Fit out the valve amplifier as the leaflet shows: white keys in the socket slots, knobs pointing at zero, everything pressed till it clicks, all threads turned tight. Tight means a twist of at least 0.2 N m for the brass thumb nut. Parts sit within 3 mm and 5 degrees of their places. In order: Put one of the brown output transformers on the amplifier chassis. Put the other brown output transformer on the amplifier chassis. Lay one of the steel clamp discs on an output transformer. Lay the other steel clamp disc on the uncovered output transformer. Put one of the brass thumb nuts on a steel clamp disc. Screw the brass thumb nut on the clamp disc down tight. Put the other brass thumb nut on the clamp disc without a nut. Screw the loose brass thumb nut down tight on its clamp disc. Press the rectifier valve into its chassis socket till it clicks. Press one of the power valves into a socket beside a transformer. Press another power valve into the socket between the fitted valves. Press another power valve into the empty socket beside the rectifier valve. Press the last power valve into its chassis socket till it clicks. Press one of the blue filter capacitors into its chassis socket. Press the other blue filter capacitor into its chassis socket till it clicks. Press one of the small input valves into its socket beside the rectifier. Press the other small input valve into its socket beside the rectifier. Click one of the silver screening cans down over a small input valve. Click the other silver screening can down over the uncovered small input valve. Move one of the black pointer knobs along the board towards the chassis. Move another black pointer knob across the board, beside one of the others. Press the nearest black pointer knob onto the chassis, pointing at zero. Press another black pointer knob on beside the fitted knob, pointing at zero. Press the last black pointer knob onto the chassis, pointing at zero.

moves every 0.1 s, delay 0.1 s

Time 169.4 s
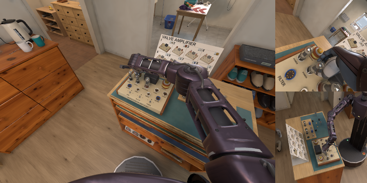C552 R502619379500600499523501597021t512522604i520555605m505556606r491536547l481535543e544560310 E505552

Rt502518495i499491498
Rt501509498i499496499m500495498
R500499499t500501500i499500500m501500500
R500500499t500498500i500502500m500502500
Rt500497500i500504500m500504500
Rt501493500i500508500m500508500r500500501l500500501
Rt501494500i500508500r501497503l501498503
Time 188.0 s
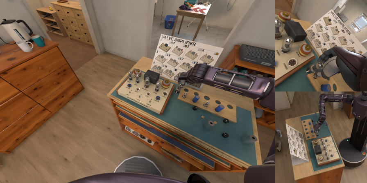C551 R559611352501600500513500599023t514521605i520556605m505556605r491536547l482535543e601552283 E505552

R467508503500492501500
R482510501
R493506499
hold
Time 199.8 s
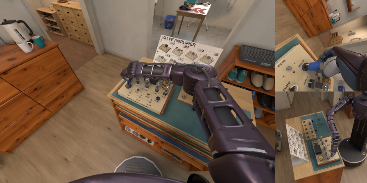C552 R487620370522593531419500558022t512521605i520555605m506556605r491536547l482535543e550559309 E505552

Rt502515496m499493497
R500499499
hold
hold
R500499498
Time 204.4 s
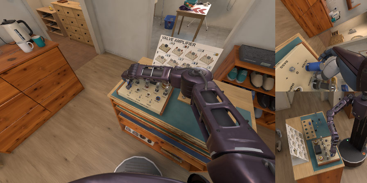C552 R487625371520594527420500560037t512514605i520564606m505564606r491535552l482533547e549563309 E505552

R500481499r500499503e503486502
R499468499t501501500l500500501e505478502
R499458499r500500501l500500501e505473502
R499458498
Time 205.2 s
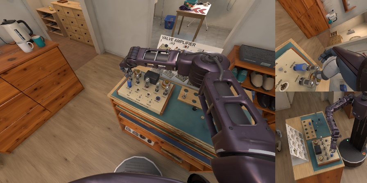C551 R487603371520594527420500560036t513515605i520564606m505564606r492534556l482532550e552549310 E505552

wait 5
R499500499
hold
hold
hold
B498496500
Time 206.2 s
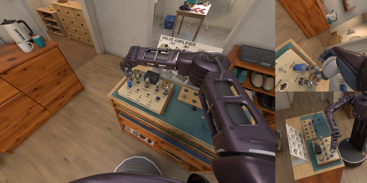C552 R487603371520594527420500560036t513515605i520564606m505564606r492534556l482532550e552549310 E505552

B494485500
B488471500
B483459500
B481454500
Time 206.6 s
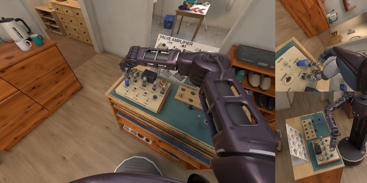C552 R488603370521594527420500560036t513515605i520564606m505564606r492534556l482532550e554549309 E505552

B481454500
B483461501
B488473501
B495488500
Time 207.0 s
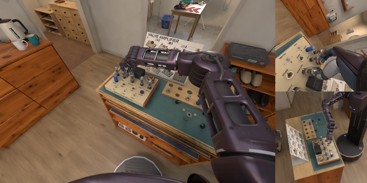C551 R486603371520594527420499560036t513515605i520564606m505564606r492534556l482532550e550550311 E505552

hold
hold
R509496498500499500500t500498500i499502500m500502500 B500499500
R524491493500498500500
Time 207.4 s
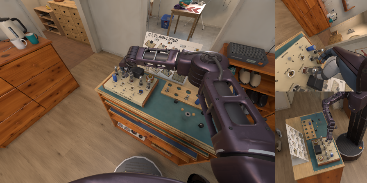C552 R489603370521594527420500560037t513515605i520564606m505564606r492534556l482532550e555549309 E505552

R540497488501496500500
R549508486500495500500
R553514486500494500500
R554514486500494499500e549503479
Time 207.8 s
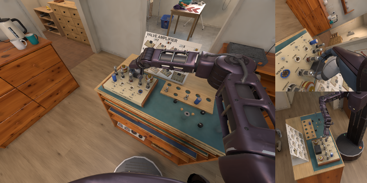C551 R506605366518594529416499555040t513513605i519566606m505566606r492534556l482532550e572550304 E505552

R553514485500494499500e545501477
R553514484500494499500e542501475
R553514485500494500500
R554513486500494500500
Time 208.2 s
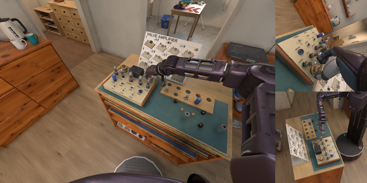C551 R528610360516594531412500547040t513513605i519566606m505566606r492534556l482532550e589551294 E505552

R554514486500494499500
R554514485500494499500
R553514485500494499500
R553513485500495499500
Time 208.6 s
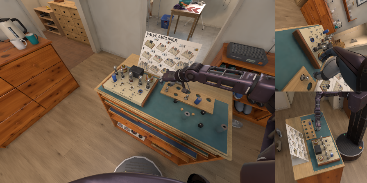C551 R550616354514593533408500539040t513513605i519566606m505566606r492534556l482532550e602554281 E505552

R554513486500494499500
R554513486500494500500e517511471
R554514486501494500500e514511473
R554514485501494499500e511510477
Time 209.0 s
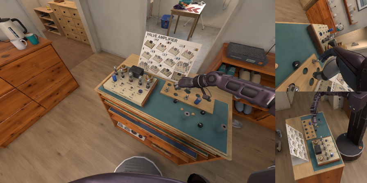C551 R573622349511593534405500532040t513513605i519566606m505566606r492534556l482532550e609559269 E505552

R553514485500494499500e508509481
R551512487500494499500
R544511489501495499500
R534508491501496499500
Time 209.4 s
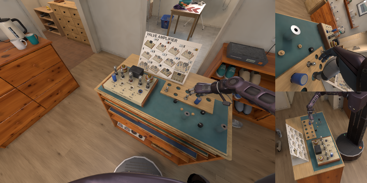C551 R594627343509593536403500525040t513513605i519566606m505566606r492534556l482532550e611562263 E505552

R518504495
R505501498500499500500
hold
hold
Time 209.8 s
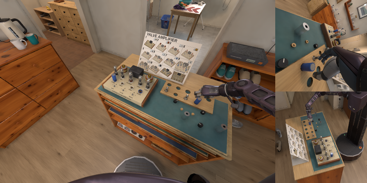C551 R599628342508593536403500523040t513513605i519566606m505566606r492534556l482532550e612563262 E505552

hold
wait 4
R501507500500496500500t500504499i500498499m500498499
R503515500500493500500t500509499i500495499m500495499r500500498l500501499
R502520499500494500500t500504500i500498500m500498500r500500499l501500500
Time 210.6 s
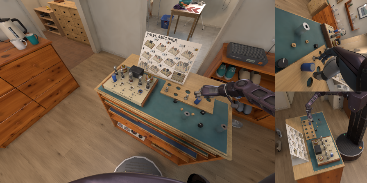C551 R599630342507593537402500519037t513515604i519564605m505565605r492534556l482532550e610565264 E505552

R500520499t500507499i500496500m500496500r500500499l501500499
R499513499t500496500i500501500m500501500r500500501l500500501
hold
Rt500495501l500500501
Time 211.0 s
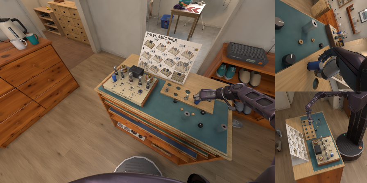C551 R599637342506593537401500516030t513519604i519562605m505562605r492534555l482533550e609568266 E505552

Rt500503500i500496500m500496500
hold
Rt500505500
Rt500504500i500496500m500496500
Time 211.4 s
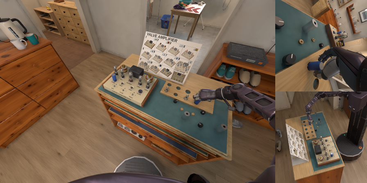C551 R600637342506593537401500516027t513520604i519559605m505559605r492534555l482533550e609568266 E505552

Ri500496500m500496500
Rt500499500i500501500m500496500
Rt499500500i501500500m501500500
Rt500507498i500497499m500499499l500500499
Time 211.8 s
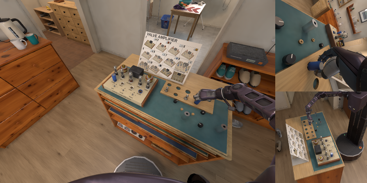C551 R600637342506593537401500516025t513520605i520558605m505556605r492534555l482533550e609568266 E505552

Rt501512498i500494499m500497499r500500497l501500498
Rt501507498i499497499m500497499
Rt501507499i499496499m500496499l501500498
Rt501508498i499495499r500500498l500500498
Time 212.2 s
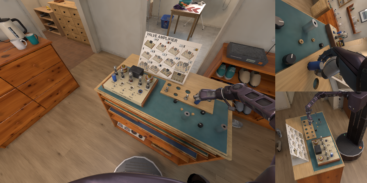C551 R600637342506593537401500516023t513522604i520558605m505557605r492534553l483533548e609568266 E505552

Rt501509498i499494499m500495498r500500498
Rt501510498r500500498l500500498
Rr500500498
Rt501511498r500500498l501501498
R499492499
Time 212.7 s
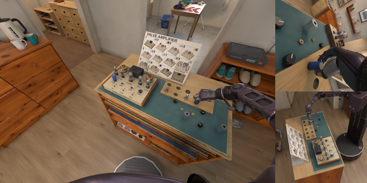C551 R600637342506593537401500516022t513522604i520557605m505556605r492534550l482533545e609568266 E505552

R499479499r500501498l500501498
R491467501500502499500e508481492
R478462503500506499500e508477491
R465468505500510500500e506482494
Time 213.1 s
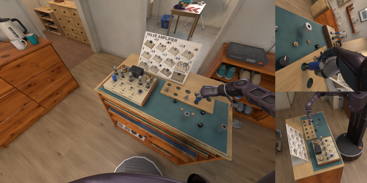C551 R596626343508593536402501519022t513522605i520557605m505556605r492534548l482534544e611562263 E505552

R454480507500513500500r500501499l500501499e503485498
R447489509500515500500
R445491509500516501500t501511497i500494499
R444491509500516501500t501513496i499493498m499494498r499501499
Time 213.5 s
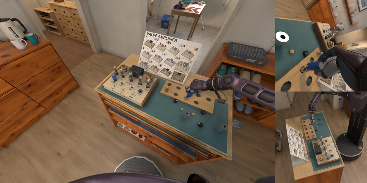C551 R577619346516593534408501539022t513522604i520557605m505556605r492535547l482535543e611556265 E505552

R444492508500516501500t501514496i499492498
R443492509500516500500
R445492509501516500500m500494498
R445491510501516501500
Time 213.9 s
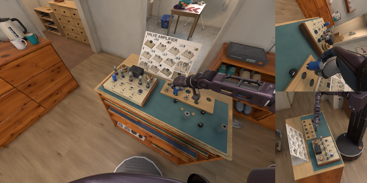C551 R555616350523593530418501558022t513523604i520557605m504556605r491536547l482535543e605554277 E505552

R446491509501516501500
R445492509501516500500
R445492509501516500500
R445492509500516500500
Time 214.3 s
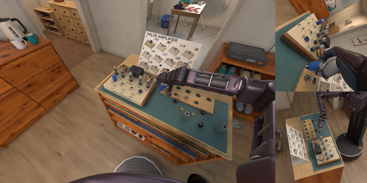C551 R533613354528593525433500574022t513523604i520557605m505556605r491536547l482535543e592558291 E505552

R446492509500516500500e449503535
R447497509500516500500e446504531
R448505508501515500500e445505526
R459515506501511500500e452505519
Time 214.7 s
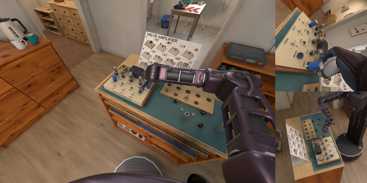C551 R512613358533593518451501587022t513523604i520557605m505556605r491536547l482535543e571561304 E505552

R477522503501506500500e470505510
R492520500
R498511499
R499503499500500500500
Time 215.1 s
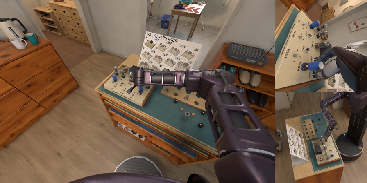C552 R506621359534593516456500590022t513523604i520557605m505556605r491536547l482535543e563563306 E505552

R499500499
hold
hold
hold
R500499498
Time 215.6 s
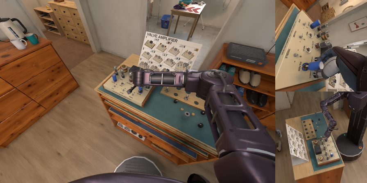C551 R506621359534593516456500590022t513523604i520557605m505556605r491536547l482535543e563563306 E505552

hold
hold
hold
R500500499500500501500
R500500499500500502500
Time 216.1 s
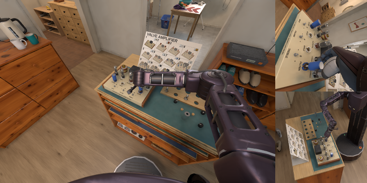C551 R506621359533593516456500590022t513523604i520557605m505556605r491536547l482535543e563563306 E505552

R500500498499499503500
R500501498499499503500
R500503498
R499506499500500501500
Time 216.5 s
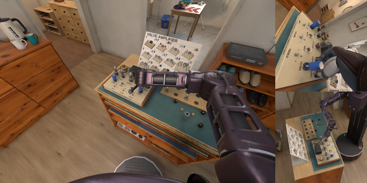C551 R507622358530594515456499590022t513523604i520557605m505556605r491536547l482535543e565564306 E505552

R499507499
R499507499
R499504499
R499502499
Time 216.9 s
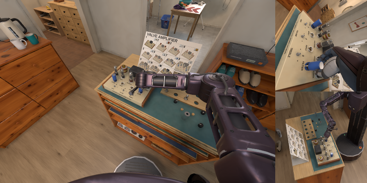C551 R507624358529594515456499590022t513523604i520557605m505556605r491536547l482535543e565566305 E505552

hold
hold
R499500499500499500500t502522492i499488496m500490496r500500501
Rt503529488i498484495m500486495
R500503499500499500500t503530487i498484494
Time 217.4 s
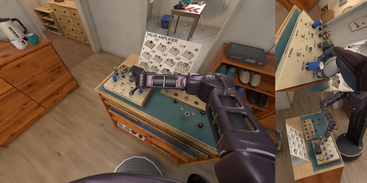C551 R507624358529594516455499589021t512523604i520557605m505556605r491536547l482535543e565566305 E505552

R500506500i497483494m500485494
R501509500t504530487r500500499
R501512500
hold
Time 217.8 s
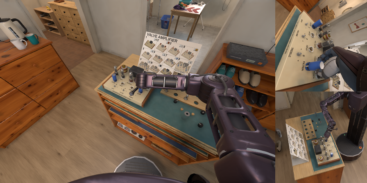C551 R507625359529594517454498589020t511524604i520556605m505556605r491536547l482535543e565567306 E505552

hold
hold
R501503500t505528489i498485496m499487495
R500497500t504524491i499487497m499488496r500501500
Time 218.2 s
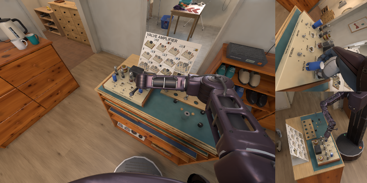C551 R507625359529594516454498589020t511524604i520557605m505556605r491536547l482535543e565567306 E505552

R499496500t503521493i499488497m500490496
Rt503520494i498489497
Rt502518494i498490497m500492497
Ri498491497
Rt501517495
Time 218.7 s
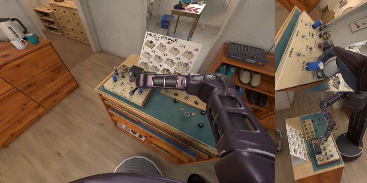C552 R506624358529594516454499589023t512521605i520557606m505556605r491536547l482535543e565566305 E505552

Rt500509498i499496499m500496499
R499499499t500500501i500500501m501500500
R500500499t500498500i500502500m500502500
Rt500496500i500504500m500504500
Rt500493499i500507499m500508499r500500501l500500501
R499500499i500507500m500506500r500498505l500498504
Rt500497500i500503500r500499503l500499503
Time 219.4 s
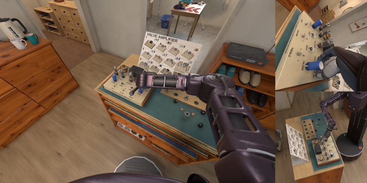C551 R507625358529594516454499589036t512515604i521564605m505563605r491536549l482534544e565566305 E505552

Rr500498505l501499505
Rr500499504
Rl501499503
R498500499
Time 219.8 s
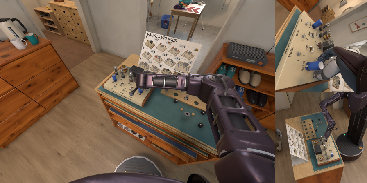C551 R507625358529594516454499589037t512515605i520564605m505564605r492534554l482533549e565566305 E505552

Rr500500501l500500501
Rr500500501l500500501
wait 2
R499484499e502487502
R501468499t501501500i499499500
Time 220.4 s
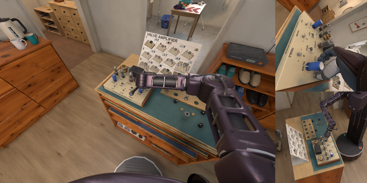C551 R506624358529594516454499589037t512515605i520564605m505564605r492534555l482533550e565565305 E505552

R512459502500502501500t501506499i499497499m500497499
R526462505499505502500t500503500i500497500m500497500
R541477508498508502500t500505499m500497499
R552493510498510503500t500500501m500499500e533493485
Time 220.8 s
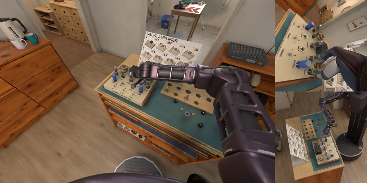C551 R514609360528595514459499591031t513518604i520561605m505561605r492534555l482533550e574556303 E505552

R557503512498511504500t500499500
R558505512498511504500
R556508511498511503500
R553512511499511503500
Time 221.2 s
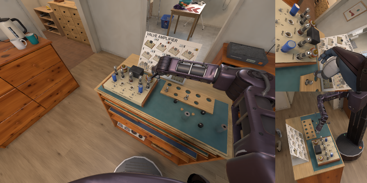C551 R537610365524597507473500596030t512518604i520561605m505561605r492534555l482533550e586557296 E505552

R543526509499509503500e514510488
R531539506500506502500
R517542503500503501500
R506535500
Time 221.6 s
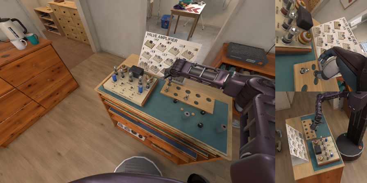C551 R553622368521598503484501599031t512518604i520561605m505561605r492534555l482533550e589563293 E505552

R500520499
R498507499
hold
hold
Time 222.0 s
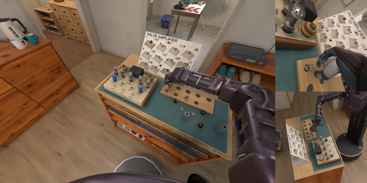C551 R554630368521598503484501599031t512518604i520561605m505561605r492534555l482533550e588566293 E505552

R499499499
R499505499t500502500i500498500
R500516499t501507499i499496499m500497499r500500499l500500499
R500523499t500502500i500498500m500499500r500499500l501500500
